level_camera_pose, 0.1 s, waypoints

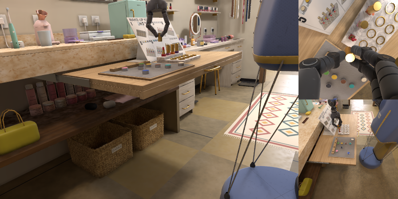R 55 10 1204, 5 100 0, 100 -5 -8, 8, tips 0 -16 175, 15 15 178, -15 14 178. Base. Camera 987, -2 31 95, 100 7 0
R514502551505600500600495492008t500500500i500500500m500500500 B500500500

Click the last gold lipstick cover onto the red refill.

R518506556507600500599493492000t500523489i500481492m500482492
